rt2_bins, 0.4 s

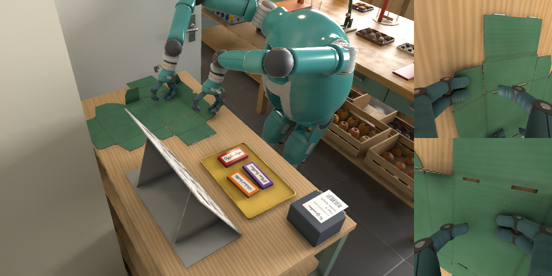R 586 -204 12, 33 10 -94, -88 -32 -35, 42, tips 0 -31 130, 12 28 130, -12 28 129. L 474 -19 32, 32 0 -95, 95 0 32, 44, tips 0 31 130, 12 -30 131, -12 -30 131. Base. Camera 1040 992 888, -38 -66 -65, -87 48 2

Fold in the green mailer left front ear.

0 128 128 128 128 128 128 164 128 128 128 128 129 128 128 130 129 149 116 128 130 128 35 167 128 128 128 128 128 128 128 128 128 128 128 128
